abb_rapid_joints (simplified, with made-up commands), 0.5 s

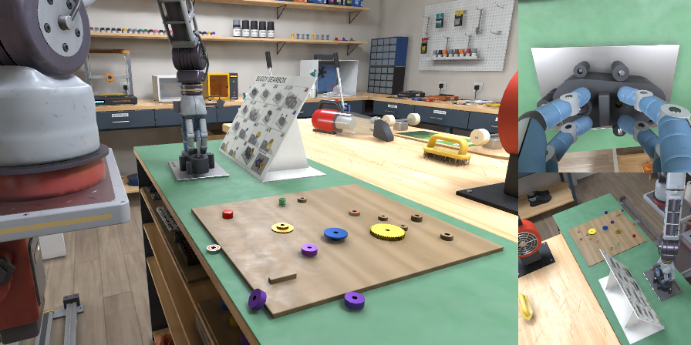R joints -55 46 100 -1 34 151, 551 473 67, 1 -1 -100, -8 -100 1, 29, tips 19 -23 147, 18 23 147, -18 23 147, -18 -23 146. Torso joints 520. Base. Camera 288 -566 289, 39 88 -27, 91 -41 0
MoveAbsJ [-55.2,46.0,99.6,-1.3,34.5,150.7], v10, fine, tool0;
g_MoveTo 29.3;
Set_thumb [18.6,-22.7,146.7];
Set_index [18.4,22.5,147.0];
Set_middle [-18.4,22.9,146.5];
Set_ring [-18.4,-22.7,146.3];
Set_torso [519.9];
Set_base [0.0,0.0,0.0];

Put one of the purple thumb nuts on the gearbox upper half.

MoveAbsJ [-54.5,40.0,101.5,-1.2,38.5,148.8], v150, fine, tool0;
g_MoveTo 30.7;
Set_thumb [18.5,-24.0,146.6];
Set_index [18.4,22.6,146.9];
Set_middle [-18.4,23.5,146.5];
Set_ring [-18.4,-23.1,146.3];
